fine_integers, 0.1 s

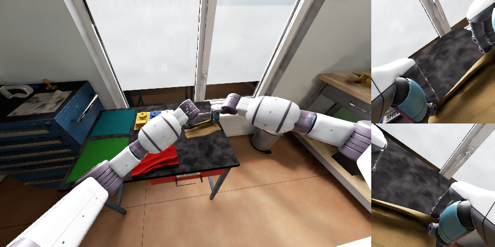R 780 -316 831, 0 0 -100, 100 -2 0, 0, tips 22 53 150, 30 72 153, 6 66 152. L 768 -131 830, -1 0 -100, -100 3 1, 0, tips 16 -48 151, 26 -63 155, 7 -68 151. Base. Head -10 45. Camera 205 -14 1426, 70 -12 -71, -17 -99 0
78031,-31602,83076,22470,21952,-77,0,2237,5336,15047,2991,7215,15292,585,6588,15241,76754,-13144,82981,21814,-22552,-101,0,1571,-4850,15058,2640,-6259,15461,657,-6810,15142,0,0,0,-1730,7868

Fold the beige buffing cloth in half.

78118,-31638,82972,22457,21934,-45,23,2420,7020,14324,2936,6062,14856,627,6096,14996,76888,-13177,82707,21824,-22562,-57,0,2405,-6842,14323,2895,-4275,14591,666,-6646,15064,0,8,0,-1709,7855
